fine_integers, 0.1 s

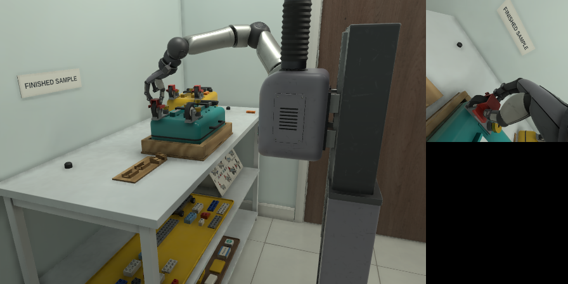R 533 -158 956, 1 -10 -99, 100 -1 1, 20, tips 14 22 104, 20 55 105, 5 55 105, -9 36 47. Base. Camera -31 799 1153, 33 -89 -31, -94 -34 -1
53272,-15844,95597,21823,21495,-1007,2049,1353,2215,10433,2026,5516,10543,534,5531,10495,-851,3574,4673,0,0,0

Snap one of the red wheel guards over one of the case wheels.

53278,-15853,95224,21823,21495,-1009,517,1653,5315,9133,1726,3816,9943,434,4031,9895,-848,3530,4707,14,-3,0
